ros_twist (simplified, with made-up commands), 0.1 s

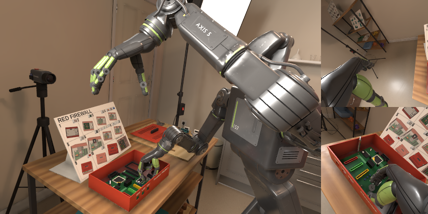R 421 -140 41, -1 25 -97, 92 -38 -10, 24, tips 16 27 124, 24 66 125, 6 66 125, -10 40 65, -22 40 59. L 578 120 478, 0 0 -100, -100 0 0, 96, tips 15 12 123, 21 -106 124, 4 -106 125, -13 -107 122, -28 -104 102. Base. Camera 610 605 568, -26 -93 -25, -97 24 11

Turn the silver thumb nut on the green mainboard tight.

right_twist: {linear: {x: 0.001, y: 0.000, z: 0.123}, angular: {x: 0.00, y: 0.00, z: 0.00}}
right_gripper: {position: 0.025}
right_thumb: {thumb_x: 0.000, thumb_y: 0.000, thumb_z: 0.000}
right_index: {index_x: 0.000, index_y: 0.000, index_z: 0.000}
right_middle: {middle_x: 0.000, middle_y: 0.000, middle_z: 0.000}
right_ring: {ring_x: 0.000, ring_y: 0.000, ring_z: 0.000}
right_little: {little_x: 0.000, little_y: 0.000, little_z: 0.000}
left_twist: {linear: {x: 0.000, y: 0.000, z: 0.000}, angular: {x: 0.00, y: 0.00, z: 0.00}}
left_gripper: {position: 0.096}
left_thumb: {thumb_x: 0.000, thumb_y: 0.000, thumb_z: 0.000}
left_index: {index_x: 0.000, index_y: 0.000, index_z: 0.000}
left_middle: {middle_x: 0.000, middle_y: 0.000, middle_z: 0.000}
left_ring: {ring_x: 0.000, ring_y: 0.000, ring_z: 0.000}
left_little: {little_x: 0.000, little_y: 0.000, little_z: 0.000}
cmd_vel: {linear: {x: 0.000, y: 0.000}, angular: {z: 0.00}}
